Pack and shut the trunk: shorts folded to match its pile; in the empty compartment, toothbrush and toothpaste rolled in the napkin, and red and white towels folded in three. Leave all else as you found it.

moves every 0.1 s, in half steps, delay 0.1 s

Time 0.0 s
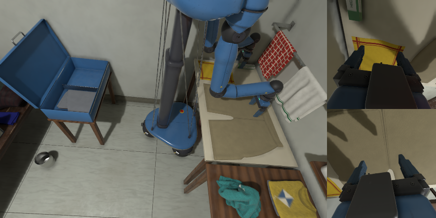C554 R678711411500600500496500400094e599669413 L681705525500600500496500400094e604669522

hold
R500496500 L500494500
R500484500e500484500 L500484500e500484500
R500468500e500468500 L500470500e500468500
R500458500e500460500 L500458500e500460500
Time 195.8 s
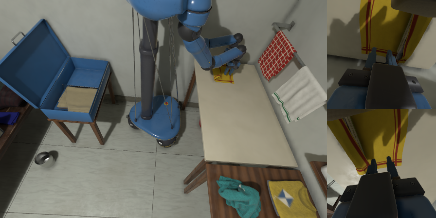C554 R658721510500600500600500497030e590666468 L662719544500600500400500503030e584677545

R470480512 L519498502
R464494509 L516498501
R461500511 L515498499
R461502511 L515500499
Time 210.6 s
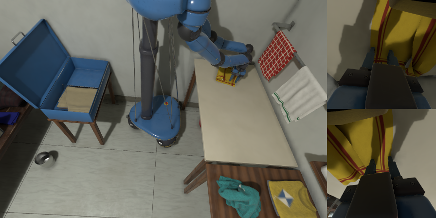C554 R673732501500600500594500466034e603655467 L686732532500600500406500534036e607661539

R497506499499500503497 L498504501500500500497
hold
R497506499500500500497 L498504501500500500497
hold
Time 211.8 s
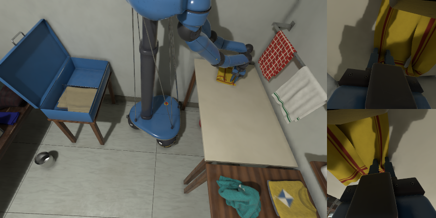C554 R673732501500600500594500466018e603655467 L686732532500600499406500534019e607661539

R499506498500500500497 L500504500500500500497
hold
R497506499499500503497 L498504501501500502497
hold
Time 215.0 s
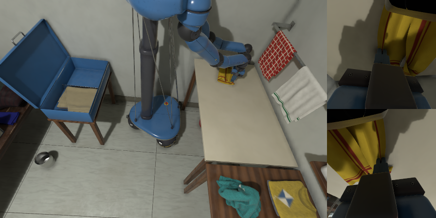C554 R672732501500600500594500466002e602657467 L684732533501600500406500534002e605663540

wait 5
R497504499500500500490 L500502500501500502490
hold
R496496500 L496494502
R494488501 L495486503
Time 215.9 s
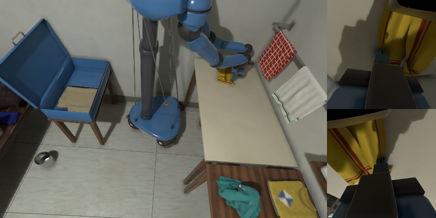C554 R672732501500600500594500466002e601658467 L684732533500600500406500534002e605663540

R494480501 L495480503
R494478501 L495478503
R488478504 L490476503499500498500
R483480506499500498500 L485476505498500496500
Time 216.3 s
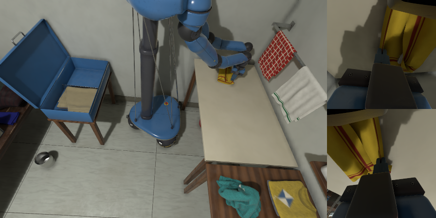C554 R670728502500600500594500466002e599660466 L683728533500600500406500534002e602666540

R481480507 L481476507
R480478505499500498500 L481476507499500498500
R482478504498500496500 L483476506499500498500
R482480504498500496500 L481476507499500498500
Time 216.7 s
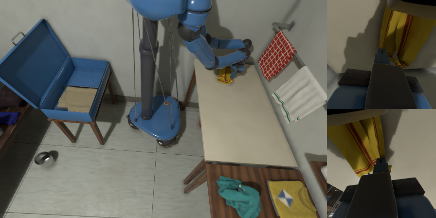C554 R667724503502600500594498466002e595663466 L679723534502600499406502534002e598669541

R479482508498500496500 L481478507498500496500
R478486509498500496500 L478484509497500495500
R478488509497500495500 L476486510497500495500
R477488507497500495500 L478486509499500494500
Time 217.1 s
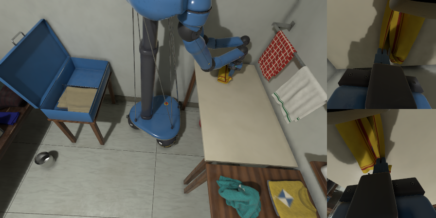C554 R662719505506600498594494466002e589668465 L674718536506600498406506534002e591673542

R477488507497500495500 L477486507500500496500
R477490507497500495500 L477486507498500496500
R479498506497500495500 L479494508497500495500
R480504505497500495500 L478504509497500495500
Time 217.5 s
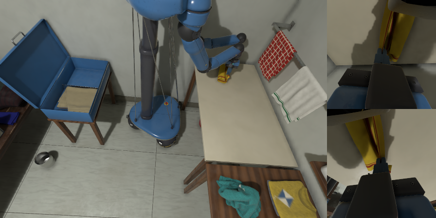C554 R657717507510599497594490466002e585670465 L670715538509600497407510534002e587676543

R481506507497500495500 L479508508497500495500
R479506508497500495500 L479510508499500494500
R479508506497500495500 L479510508499500494500
R481506507499500494500 L479508508497500495500
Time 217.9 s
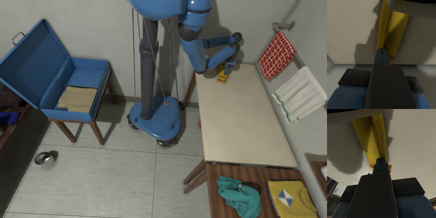C554 R652719508514599495593485466002e579673465 L664717540514599495407515534002e578680544

R483508506 L479512508497500495500
R485510505498500496500 L481516507
R483512506497500495500 L483516506500500496500
R485512505 L483516506500500496500
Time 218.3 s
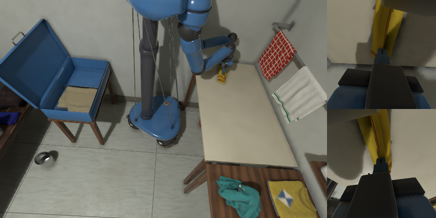C554 R649721510518598493592481467002e575675464 L660720541518598493408519534002e571682545

R490506503499500498500
R496502500 L498502501499500498500
L500500500
hold
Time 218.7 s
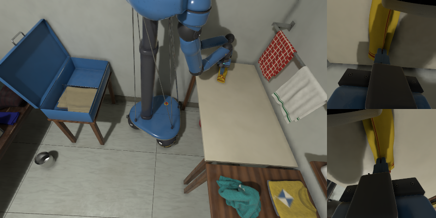C554 R647722510520598493592479467002e574676464 L658722542520598493408521534002e569683545

hold
hold
hold
hold
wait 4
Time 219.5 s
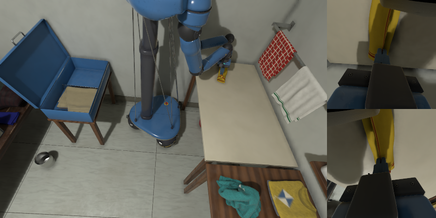C554 R647722510519598493592479467002e574676464 L658722542520598493408521534002e569683545

R500496500503500505540 L500498500503500505540
R502494499504500512540 L502498499504500512540
R502496499504500513540 L502496499504500513540
R502496499504500512540 L502496499504500513540
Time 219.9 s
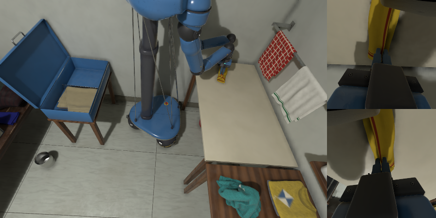C554 R647721510513599495593487466022e577674464 L658721542513599495407514534023e573682545

R502496499504500512539 L502498499504500513537
R502498499506500513500 L500498500504500513500
R502498499506500513500 L502498499505500511500
R502500499504500512500 L502500499505500511500
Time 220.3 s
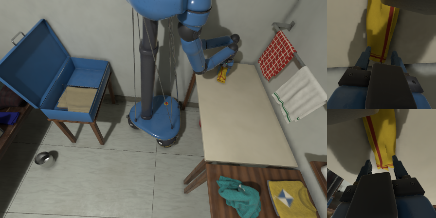C554 R647721510503600499594497466061e581673465 L659721542503600499406504534060e579680544

R500500500502500508500
R500498500
hold
hold
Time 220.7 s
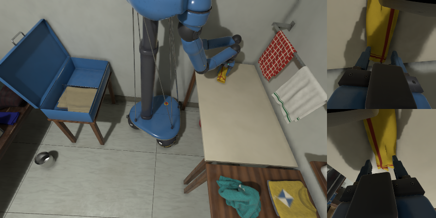C554 R648721510500600500594500466061e582672465 L659721542500600500406500534060e580679544

hold
R498510501 L500508500
R496518502 L498516501
R490512503 L490512503
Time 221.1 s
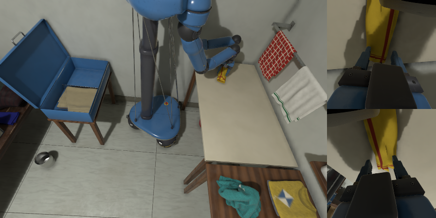C554 R647723510500600500594500466061e582672465 L659722542500600500406500534060e580679544

R485502505 L485502505
R483498506 L483498506
R483498506 L480498505
R481500507 L483500506
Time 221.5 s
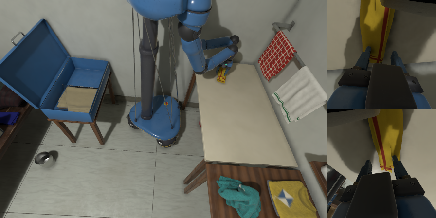C554 R644723511500600500594500466061e580673465 L655723543501600500406501534060e576680544

R481500507 L483500506
R483500506 L483500506
R483500506 L485500505
R488500504 L490500503
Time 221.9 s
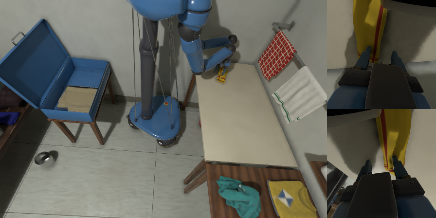C554 R640723513500600500594500466061e578674465 L652723544501600500406501534060e574681545

hold
hold
hold
L500498500
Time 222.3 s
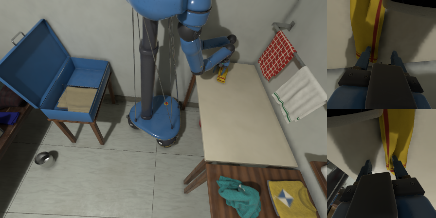C554 R639724513500600500594500466061e577675464 L651723545500600500406500534060e573682545

hold
R498498501 L498500501
R492498502 L495500503
R488500504 L491500504
R487500504 L488500504
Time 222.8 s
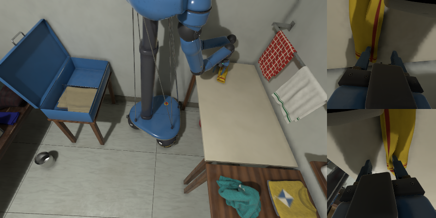C554 R638724513500600500594500466061e576675464 L650723545500600500406500534060e572682545

R487498504 L487500504
R487500504 L485502505
R487502504 L485502505
R487500506 L485500505
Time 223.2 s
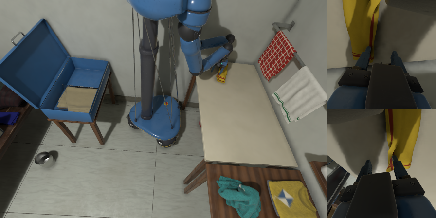C554 R635724514500600500594500466061e574676464 L647724546501600500406501535060e569683545

R489500505 L487500504
R493500504 L491500504
hold
L499500503498498501500
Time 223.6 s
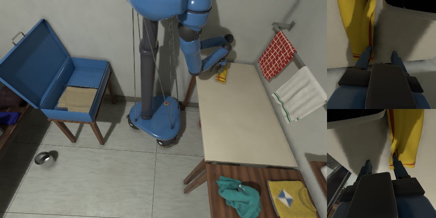C554 R634724515500600500594500466061e573676464 L645724547500600501406500535060e567683545

R500500500
hold
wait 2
L499498503
L499488503
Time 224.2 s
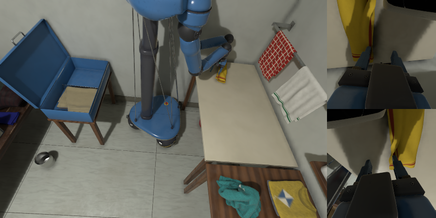C554 R634724515500600500594500466061e573676464 L645724547500600501406499535060e568683545

R499498503 L496478502
R502496508 L485480501497496499500
R503498514500498500500 L468490498497494499500
R504498516500496500500 L459496498497492499500
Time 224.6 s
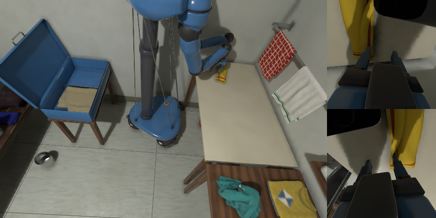C554 R634723516500600500594500466061e574675465 L643721546499600501406499533060e565684545

R504498516500496500500 L458498496499492498500
R504498516500496500500 L460500495500494500500
R504500516500496500500 L460500495498494501500
R505500515500496500500 L460500495500494500500
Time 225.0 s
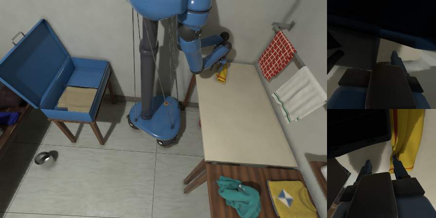C554 R635723520500600500595500469061e576674468 L633720546500600500404500528060e556685545

R505498515 L460500495500494500500
R504500516502496499500 L460498495500494500500
R504500518 L460498495500494500500
R506498526500498500500 L457502495500494500500
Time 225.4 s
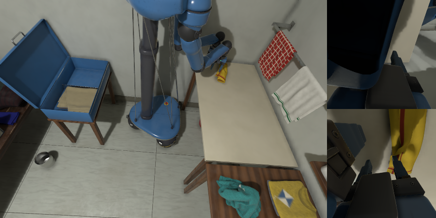C554 R636724523500600500596500472061e577673469 L626720545500600500403500524060e549686545

R509498536 L456504497499492503500
R511500539 L454504498499492503500
R512498543 L453504495500496500500
R517494547 L448504490502500499500
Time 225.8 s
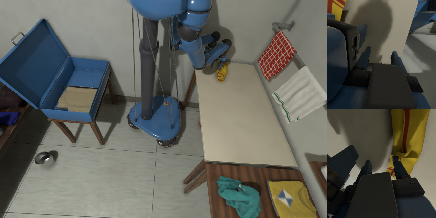C554 R637724530501600502597500475061e580669475 L615721545499600498401499516060e538686545

R512496541 L453504495504498496500
R508500538 L454506498504496498500
R507500537 L459504498502494499500
R504500521 L477502498
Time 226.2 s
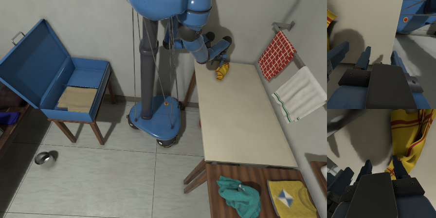C554 R640723540500600500596500473061e585660483 L604722544500600500401500513060e526684545

L494500501
hold
hold
R500498500
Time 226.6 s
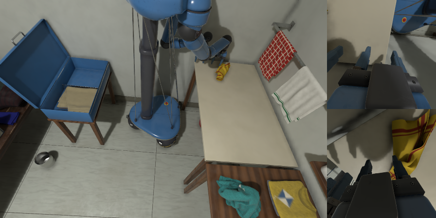C554 R640723542500600500596500473061e586660484 L603722544500600500401500512060e525684545

hold
R501498502
hold
hold
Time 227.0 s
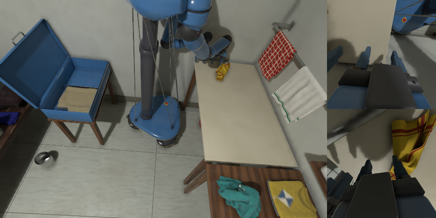C554 R641723542500600500596500473061e586660484 L603722544500600500401500512060e525684545

R500500500
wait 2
R500476500500500500534
R504452500
R528452506500504500500
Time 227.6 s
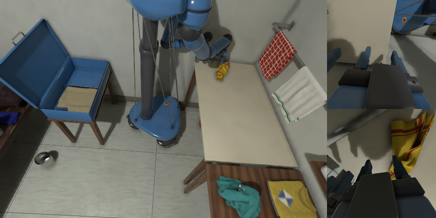C554 R641718542500600500596500473061e586659484 L603722544500600500401500512060e525684545

R553464512500508500500
R564468513500510500500
R564470513500508500500
R550474511500506500500
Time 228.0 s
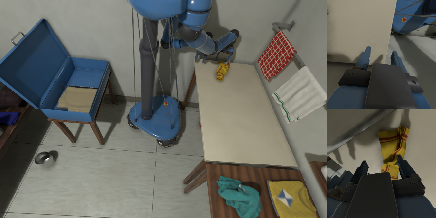C554 R654711545500600500594501466094e596646490 L603722544500600500401500512060e525684545

R535480507500506500500
R528484506
R528484506499504498500
R522486505e526418516
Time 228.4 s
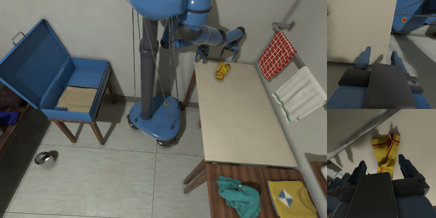C554 R660707546499600500593501464094e602635493 L603722544500600500401500512060e525684545

Re514456506 L500500500
R502500499
hold
hold
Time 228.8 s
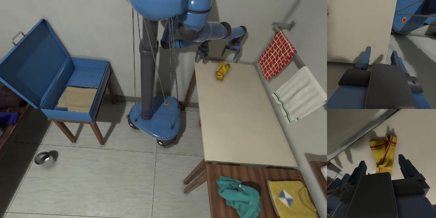C554 R662706546500600500593500463094e606624495 L603722544500600500401500512060e525684545

hold
R498502492e487552484
R495502480500502500500
R488502470
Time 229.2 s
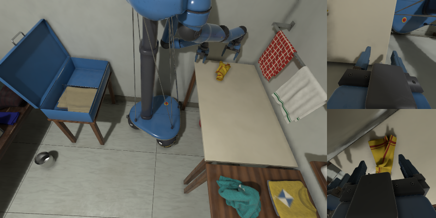C554 R662706544500600500593500462094e603634492 L603722544500600500401500512060e525684545

R486500471
R487502473500502500500
R488504470
R479504453500502500500
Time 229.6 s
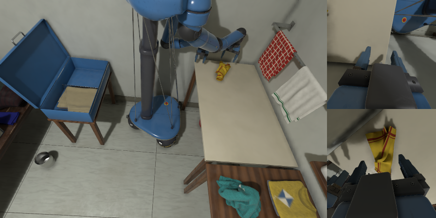C554 R659707538500600500592500461094e598647486 L603722544500600500401500512060e525684545

R471506432500504500500
R467506420501506502500
R465506421
R465506421498504501500
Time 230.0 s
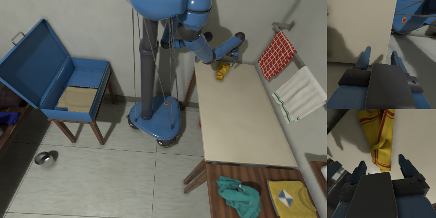C554 R653708524500600501591500458094e592660477 L603722544500600500401500512060e525684545

R469506428498504501500
R483504457
R496502487
hold
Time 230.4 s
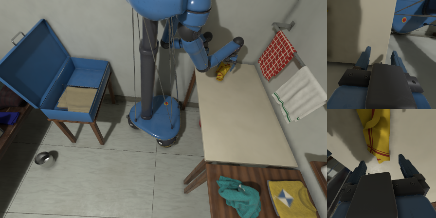C554 R648709512500600501590500457094e585670467 L602722543500600500401500512060e525684545

R500500500
R499502503
R504520518500496500500
R509538536500490500500
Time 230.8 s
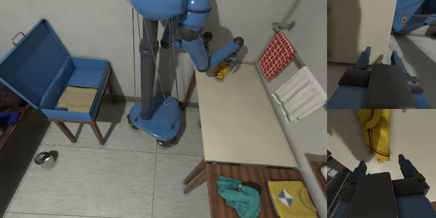C554 R648710513500600500590500457094e585670467 L603722544500600500401500512060e525684545

R512546546500486500500
R511544544500486500500
R506526526
hold
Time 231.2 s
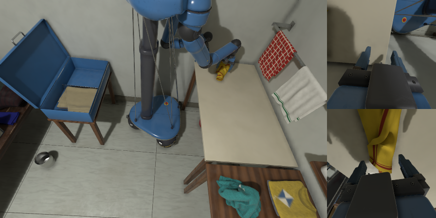C554 R651719522499600500594501465094e588665473 L603722544500600500401500512060e525684545

R499500498
hold
hold
hold
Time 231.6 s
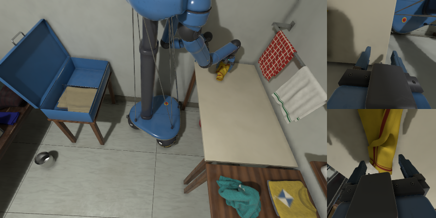C554 R651719522500600500594501465094e588665473 L602722543500600500401500512060e525684545

hold
R500502500
hold
hold
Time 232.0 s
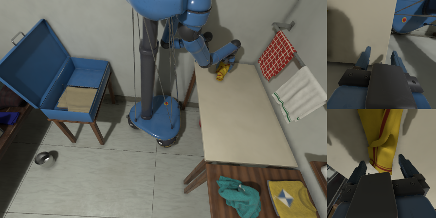C554 R651720522499600500594501465094e588665473 L603722544500600500401500512060e525684545

R500498500
hold
R499514498
R500538496
R500546496
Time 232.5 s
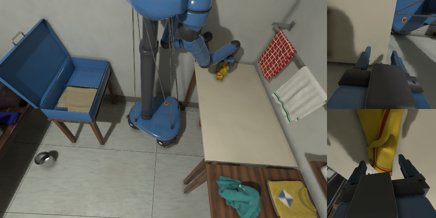C554 R651724521499600500594501465094e588665473 L603722544500600500401500512060e525684545

R500536500
R500524500
R500520500
R500518500
